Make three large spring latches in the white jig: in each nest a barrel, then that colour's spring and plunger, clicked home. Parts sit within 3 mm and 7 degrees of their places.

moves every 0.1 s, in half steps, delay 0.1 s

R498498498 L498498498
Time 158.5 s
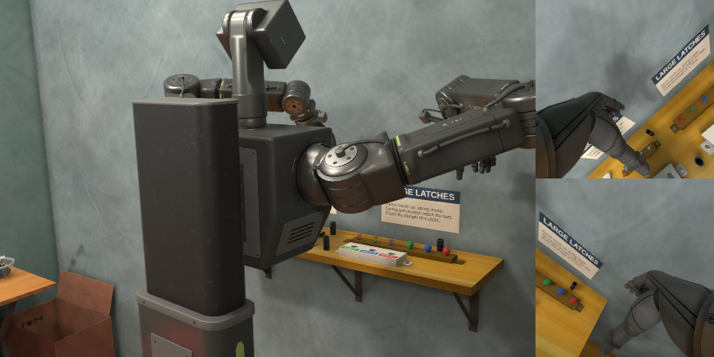C512 R610568576500600500567500574081t513490603i518589604m503590605r489590602l476588586e604526482 L535570641500600500433500426081t513510603i518411604m503410605r489410602l476412586e443523632

Lm500501500
Li498500500m500516499r500509501l500502501
Li497500500m500537488r500536496l502520506
Li496500500m501547468r502554473l505545497
Li497500500m502536463r502545457l506552473
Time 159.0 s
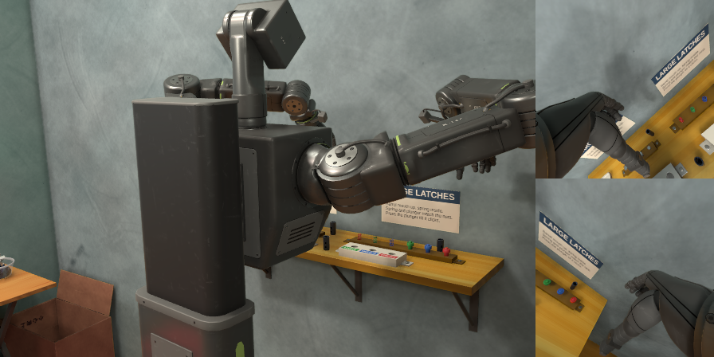C512 R610568576500600500567500574081t513490603i518589604m503590605r489590602l476588586e604526482 L535570641500600500433500426069t513510603i515411604m504447593r489446597l478433591e443522632

Lm501517472r502521461l504534460
Li499500500
Lm500501494l500500487
Li500501500m500500496r500500496l500499495
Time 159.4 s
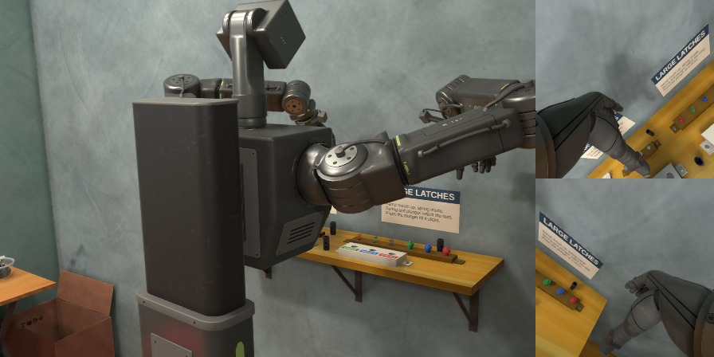C512 R610568576500600500567500574081t513490603i518589604m503590605r489590602l476588586e604526482 L535570641500600500433500426060t513511603i513411604m505464565r491467559l482468552e443522632

L500502502502502500500t500494501i500506501
L501508506504504502500t500489501i500511501
L505516513506506505500t500488501i500514501
L508524517507508507500t500487500i500513500
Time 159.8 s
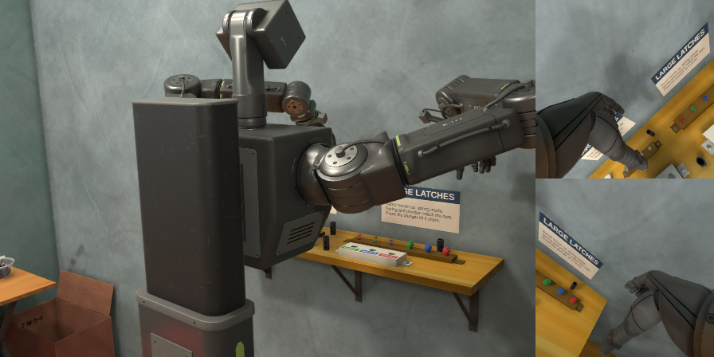C512 R610568576500600500567500574081t513490603i518589604m503590605r489590602l476588586e604526482 L535571642499600501432500427045t513501605i513422605m505463562r491467556l482467550e444523632

L512532523509510507500t500488500i500513500
L513540528511510507500t500488500i500512500
L515550532511512507500t500489500i500505500
L515562534513512509500t500497500i500504500
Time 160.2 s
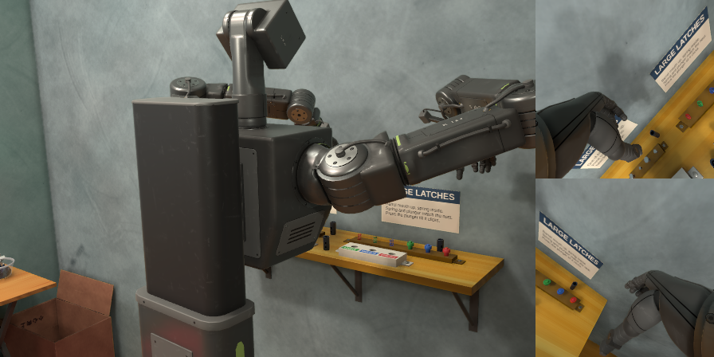C512 R610568576500600500567500574081t513490603i518589604m503590605r489590602l476588586e604526482 L537578647494600507427501431025t513487605i513436605m505463562r491467556l482467550e447525633

L515572534513514509500t500498500e533522510
L515578532513512509500t500501500i500501500
L513580530513512509500t500495499i500506499m500500499r500499499
L511580527513512509500t500498500i500501500m501500500r500499500
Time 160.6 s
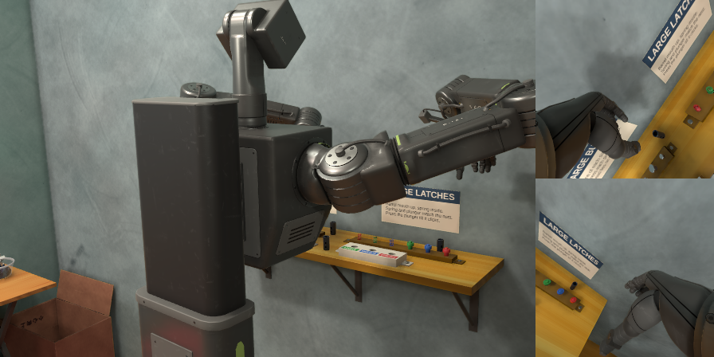C512 R610568576500600500567500574081t513490603i518589604m503590605r489590602l476588586e604526482 L540591653489598515422501437021t513485604i513438605m505464562r491467555l482467550e453529635

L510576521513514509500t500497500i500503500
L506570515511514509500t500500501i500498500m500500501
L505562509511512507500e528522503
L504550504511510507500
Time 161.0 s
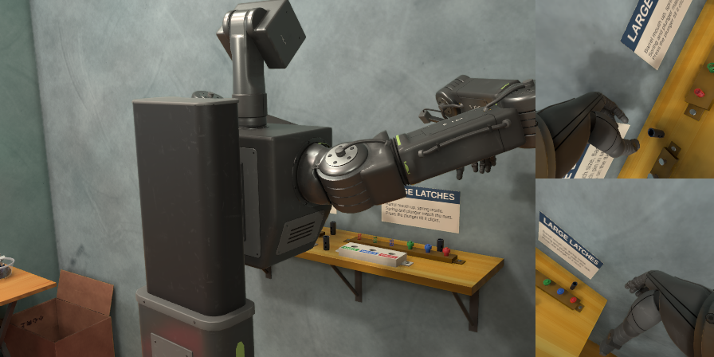C512 R610568576500600500567500574081t513490603i518589604m503590605r489590602l476588586e604526482 L542605657484596524417500444019t513483605i513439605m505464562r491466556l482467550e458535636

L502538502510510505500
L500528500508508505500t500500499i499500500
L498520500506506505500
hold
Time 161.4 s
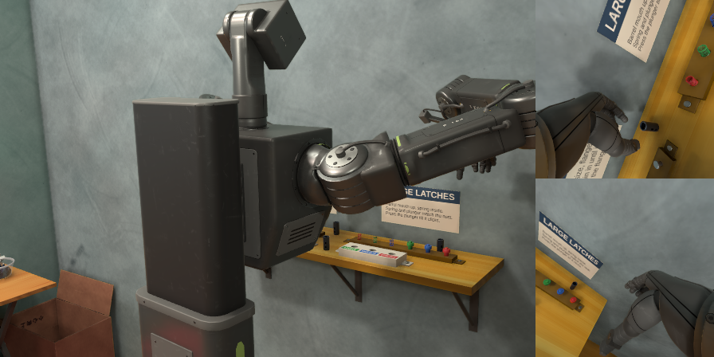C512 R610568576500600500567500574081t513490603i518589604m503590605r489590602l476588586e604526482 L542610658482594529415500448019t513483604i513438605m505464563r491466556l482467550e460537636

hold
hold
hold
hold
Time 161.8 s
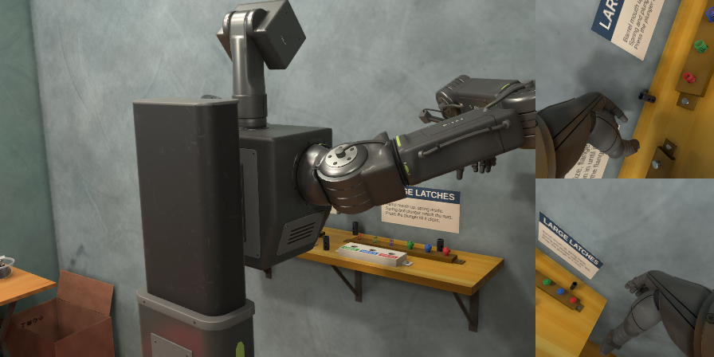C512 R610568576500600500567500574081t513490603i518589604m503590605r489590602l476588586e604526482 L542610658482594529414500448020t513483604i512438605m505464563r491466556l482467550e461537636

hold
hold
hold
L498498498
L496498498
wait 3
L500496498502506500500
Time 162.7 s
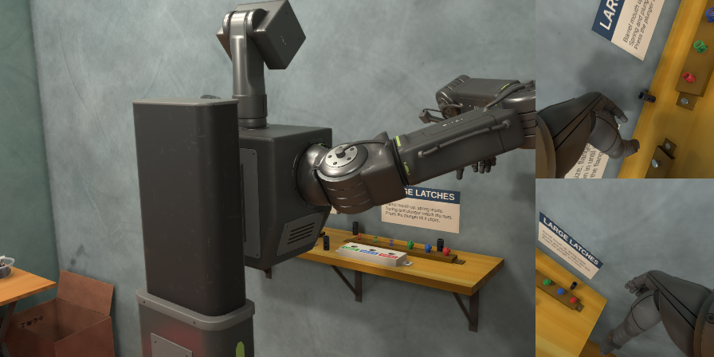C512 R610568576500600500567500574081t513490603i518589604m503590605r489590602l476588586e604526482 L542610657482594529414500448020t513483604i512438605m505464563r491466556l482467550e460537636

L500494496504514500500
L505492494508526501500
L511492493510534501500
L519492492510540499500e492514503
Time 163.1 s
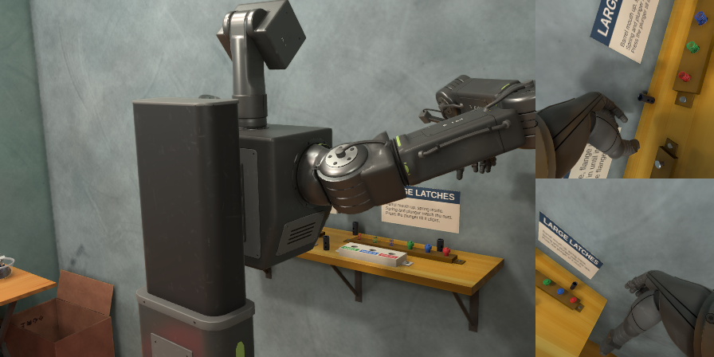C512 R610568576500600500567500574081t513490603i518589604m503590605r489590602l476588586e604526482 L543609657487592536407501462020t513483604i512438605m505464563r491466556l482467550e459537636

L525494491510542499500e496516504
L529496491510542499500
L531498491512540501500
L533500489512540501500
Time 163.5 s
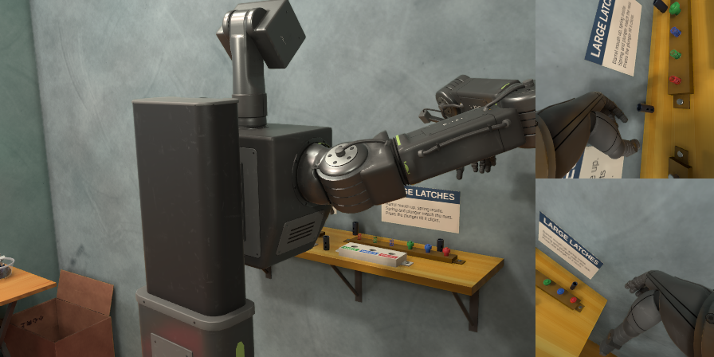C512 R610568576500600500567500574081t513490603i518589604m503590605r489590602l476588586e604525482 L549608656496590544401502486020t513483604i512438605m505464563r491466556l482467550e458538637

L533504489512540501500
L533506489510542501500
L529508489510542501500
L523510492510540499500e508512501
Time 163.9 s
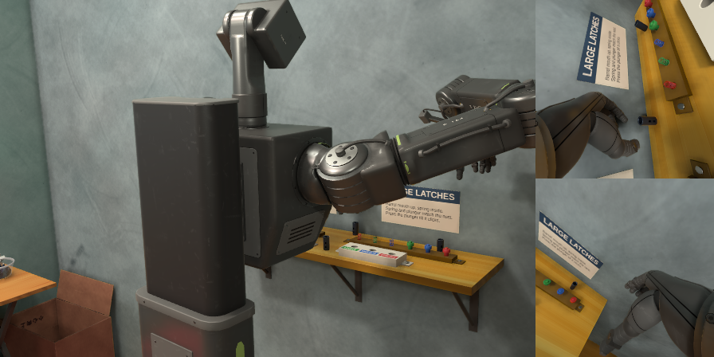C512 R610568576500600500567500574081t513490603i518589604m503590605r489590602l476588586e604525482 L555610654507587549401501511020t513483604i512438605m505464563r491466556l482467550e462538636

L515512494510540499500e506510501
L506512497510534499500e500512502
L502508498508526501500e502504500
L498504498504516500500
